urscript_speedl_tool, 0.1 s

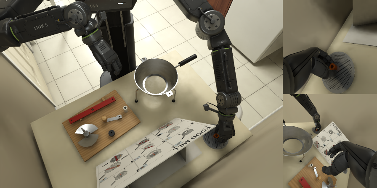R -112 551 407, 0 100 0, 71 0 -70, 36, tips 13 15 104, 20 63 105, 5 63 105, -8 34 56, -18 33 50. L 327 840 234, 0 100 0, -10 0 100, 15, tips 13 -23 105, 20 -52 106, 5 -48 106, -8 -34 56, -17 -33 50. Base. Camera 857, -1 88 47, 100 1 0

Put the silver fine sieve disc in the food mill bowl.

speedl(in_tool([0.000, 0.000, 0.000, 0.00, 0.00, 0.00]), a=5) # right
rq_move(142) # right
set_thumb([0.000, 0.000, 0.000]) # right
set_index([0.000, 0.000, 0.000]) # right
set_middle([0.000, 0.000, 0.000]) # right
set_ring([0.000, 0.000, 0.000]) # right
set_little([0.000, 0.000, 0.000]) # right
speedl(in_tool([0.000, 0.000, 0.000, 0.00, 0.00, 0.00]), a=5) # left
rq_move(255) # left
set_thumb([0.010, -0.026, -0.009]) # left
set_index([-0.001, 0.012, -0.001]) # left
set_middle([0.000, 0.010, 0.002]) # left
set_ring([0.000, 0.000, -0.023]) # left
set_little([-0.003, 0.000, -0.010]) # left
set_base([0.000, 0.000, 0.00])
